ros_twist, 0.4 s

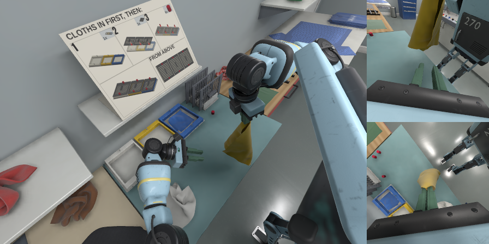R 411 -67 380, -10 -19 -98, -91 42 1, 2. L 506 63 190, -60 -67 -44, -75 66 0, 22. Base. Camera 279 320 821, 50 -42 -76, -72 -69 -9

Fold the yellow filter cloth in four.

right_twist: {linear: {x: 0.000, y: 0.000, z: 0.000}, angular: {x: 0.00, y: 0.00, z: 0.00}}
right_gripper: {position: 0.000}
left_twist: {linear: {x: 0.014, y: -0.059, z: 0.039}, angular: {x: 0.20, y: -0.21, z: -0.45}}
left_gripper: {position: 0.021}
cmd_vel: {linear: {x: 0.000, y: 0.000}, angular: {z: 0.000}}
